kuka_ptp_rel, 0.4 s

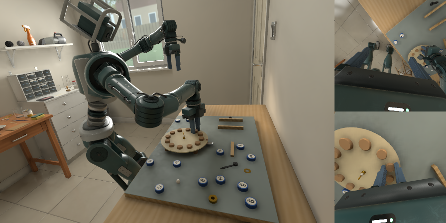R joints 37 69 -46 116 -109 91 -70, 378 -337 55, -1 -1 -100, 94 34 -1, 23. L joints 109 0 -81 77 -74 102 -99, 410 -76 324, 0 0 -100, 0 -100 0, 110. Torso joints 386. Base. Camera 30 -1015 453, 29 89 -36, 93 -35 -13

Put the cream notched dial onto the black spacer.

R: PTP_REL {A1 -0.27, A2 0.03, A3 -0.09, A4 -0.09, A5 -0.27, A6 -0.48, A7 -0.07}
R: GRIP(35.3)
